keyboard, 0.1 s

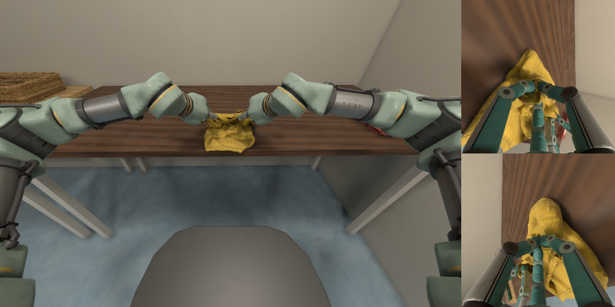R 62 253 512, -31 56 77, -15 77 -62, 1, tips 0 -3 146, 6 6 148, -12 7 144. L -79 253 512, 30 56 77, -16 -77 62, 4, tips 0 8 147, 9 -6 147, -10 -5 146. Base. Head 0 40. Camera 1132, 0 65 76, 100 0 0

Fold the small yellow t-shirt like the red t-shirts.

R> z43 L> z39
